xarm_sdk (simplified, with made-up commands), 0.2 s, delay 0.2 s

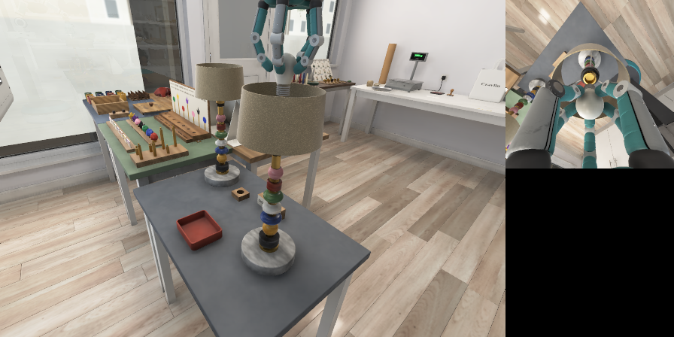R 569 61 491, 0 0 -100, -100 10 0, 39, tips 0 -27 146, 26 -9 146, 16 22 146, -16 23 146, -26 -8 146. Base. Camera 241 -292 528, 53 71 -48, 81 -58 4
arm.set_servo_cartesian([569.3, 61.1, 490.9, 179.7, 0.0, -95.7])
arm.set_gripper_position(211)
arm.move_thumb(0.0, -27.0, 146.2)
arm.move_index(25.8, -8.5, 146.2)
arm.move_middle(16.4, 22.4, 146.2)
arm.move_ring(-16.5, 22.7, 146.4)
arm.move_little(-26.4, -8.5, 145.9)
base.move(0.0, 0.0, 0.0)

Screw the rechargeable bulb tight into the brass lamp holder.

arm.set_servo_cartesian([568.9, 61.5, 472.9, 179.9, -0.2, -95.7])
arm.set_gripper_position(131)
arm.move_thumb(0.0, -21.8, 144.2)
arm.move_index(19.4, -6.6, 143.5)
arm.move_middle(13.0, 16.5, 143.4)
arm.move_ring(-12.1, 16.5, 143.4)
arm.move_little(-20.1, -6.8, 143.2)
base.move(0.1, 0.1, 0.0)
